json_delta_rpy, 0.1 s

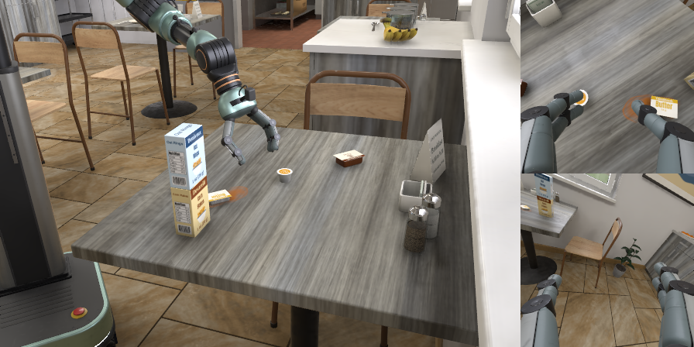R 402 -255 911, 81 48 -34, 58 -72 38, 126, tips 0 -75 146, 12 74 147, -12 74 147. L 511 569 833, 49 19 -85, 17 -98 -12, 68, tips 0 44 146, 12 -42 147, -12 -42 146. Camera 1426 164 1252, -82 37 -43, 42 91 -3

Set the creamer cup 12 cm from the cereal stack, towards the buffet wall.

{"left": {"position": {"x": 0.8, "y": 15.9, "z": -3.7}, "rotation": {"roll": 0.3, "pitch": 0.2, "yaw": 1.8}}}
